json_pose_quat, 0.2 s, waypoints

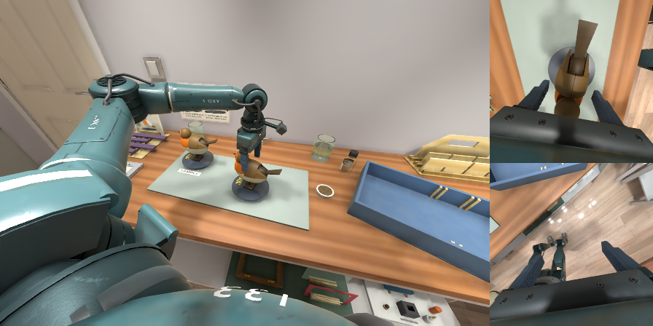R 354 -325 320, 0 0 -100, 0 -100 0, 110. L 468 292 148, 0 0 -100, -99 -12 0, 82. Base. Head 36 39. Camera 99 51 490, 63 46 -62, 59 -81 0
{"right": {"position": [0.354, -0.325, 0.320], "rotation": [0.000, -1.000, 0.000, 0.000], "gripper": 0.110}, "left": {"position": [0.468, 0.292, 0.148], "rotation": [0.002, -0.749, 0.663, 0.001], "gripper": 0.082}, "base": [0.000, 0.000, 0.000], "head": [0.630, 0.674]}

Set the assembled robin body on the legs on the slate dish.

{"right": {"position": [0.354, -0.325, 0.319]}, "left": {"position": [0.465, 0.294, 0.193], "rotation": [0.002, -0.749, 0.663, 0.002]}}
